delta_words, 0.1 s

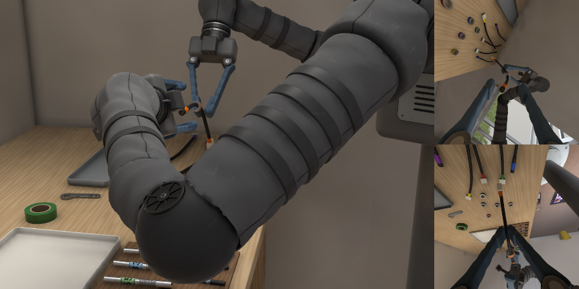R -30 330 1205, -15 81 -57, 97 1 -23, 6. L -67 284 1059, 27 25 93, -26 -91 32, 58. Camera 1295, 0 32 95, 100 1 0

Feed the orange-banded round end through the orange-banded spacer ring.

R right 54 down 18 away 24 tipaway 1 cw 1 tipright 1 close 6 L left 11 down 13 near 7 tipnear 8 tipleft 2
